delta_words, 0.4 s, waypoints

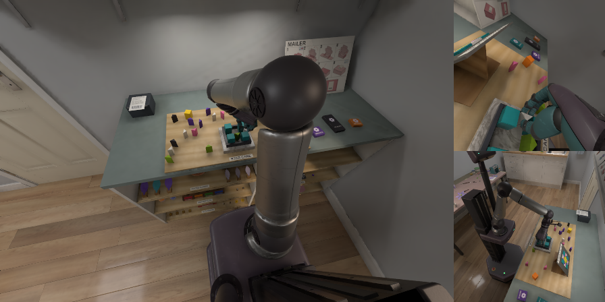R 85 515 498, 1 100 4, 100 -1 2, 11, tips 15 33 125, 24 57 126, 6 60 126, -10 41 61, -22 40 55. Base. Head -12 54. Camera 1418, 0 81 58, 100 0 0

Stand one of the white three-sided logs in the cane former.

R right 0 open 8t500495500i500505500m500505500r500500500l500499501 B500500500
